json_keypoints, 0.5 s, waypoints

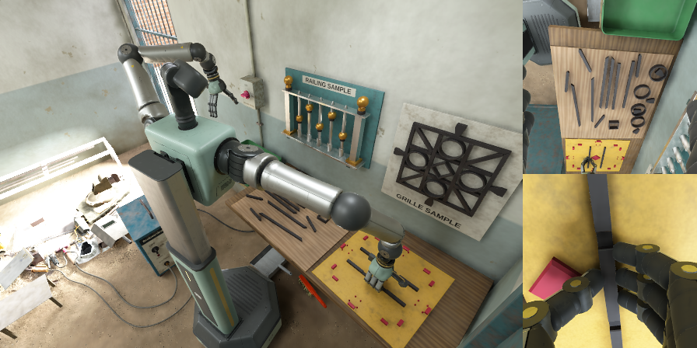R 246 -680 23, 1 1 -100, -97 25 0, 7, tips 0 -13 145, 23 11 146, 0 12 146, -23 12 146. L 444 244 488, 5 -17 -98, 98 -17 8, 126, tips 0 76 145, 23 -74 147, 0 -74 147, -23 -74 147. Base. Camera -403 -732 1058, 57 53 -63, 61 -78 -10
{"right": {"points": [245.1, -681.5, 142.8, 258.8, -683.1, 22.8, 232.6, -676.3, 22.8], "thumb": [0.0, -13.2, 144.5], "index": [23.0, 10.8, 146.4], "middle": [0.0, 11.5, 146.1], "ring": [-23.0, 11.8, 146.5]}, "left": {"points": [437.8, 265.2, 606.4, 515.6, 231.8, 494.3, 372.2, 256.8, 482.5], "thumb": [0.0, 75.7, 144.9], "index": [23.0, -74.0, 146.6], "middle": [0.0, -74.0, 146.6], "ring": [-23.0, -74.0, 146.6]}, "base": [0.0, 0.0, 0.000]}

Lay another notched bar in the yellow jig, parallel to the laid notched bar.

{"right": {"points": [245.1, -682.0, 148.4, 259.6, -683.7, 28.4, 231.7, -676.4, 28.4], "thumb": [0.0, -14.2, 144.5], "index": [23.0, 11.7, 146.3], "middle": [0.0, 12.6, 146.1], "ring": [-23.0, 12.9, 146.5]}, "left": {"points": [437.9, 264.8, 606.5, 515.7, 231.4, 494.4, 372.3, 256.3, 482.6]}, "base": [0.0, 0.1, 0.000]}
